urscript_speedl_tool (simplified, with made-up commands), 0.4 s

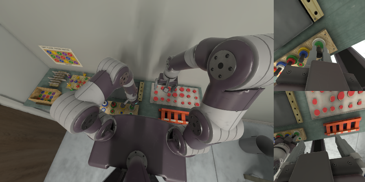R 168 555 317, 0 100 0, 99 0 -16, 94. L -34 761 295, 0 100 0, 61 0 -80, 19. Base. Camera 874, 0 88 48, 100 0 0

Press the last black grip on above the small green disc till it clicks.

right: speedl(in_tool([0.000, 0.000, 0.000, 0.00, 0.00, 0.00]), a=5)
right: rq_move(0)
left: speedl(in_tool([-0.012, 0.001, 0.033, 0.00, 0.00, 0.00]), a=5)
left: rq_move(255)
set_base([0.000, 0.000, 0.000])
